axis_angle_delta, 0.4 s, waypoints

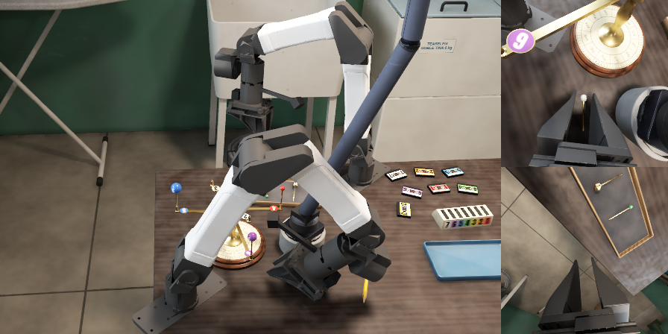R 273 -160 84, -13 14 -98, -35 92 18, 24. L -20 112 23, 55 16 -82, 28 -96 0, 27. Camera -591 815 946, 55 -59 -59, -71 -70 4

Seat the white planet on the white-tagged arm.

right position: 0.0 0.0 0.0
left position: -0.1 -0.1 -0.9; rotation: -0.83 0.55 -0.09 0.4
